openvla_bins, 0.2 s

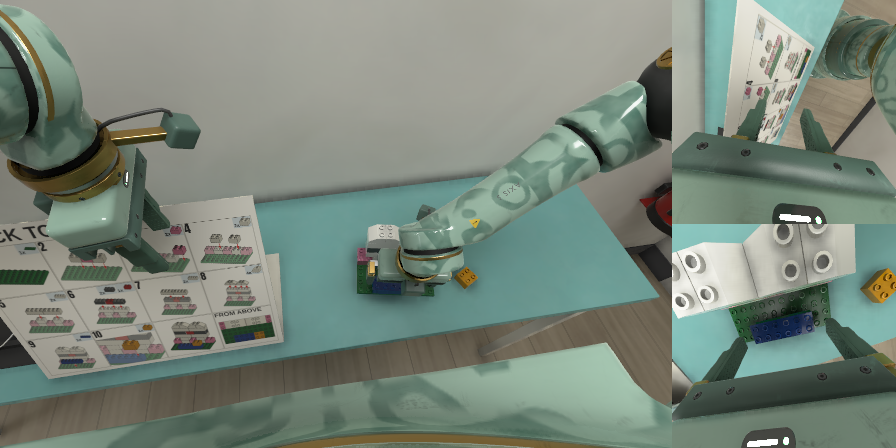R 127 108 600, 1 38 92, 100 4 -3, 110. L -211 21 363, 0 53 85, 26 82 -51, 48. Base. Head -9 57. Camera 621, 0 -54 -84

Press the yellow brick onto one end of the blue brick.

150 121 99 128 145 155 162 128 128 128 128 128 128 112 128 128 128 128 128
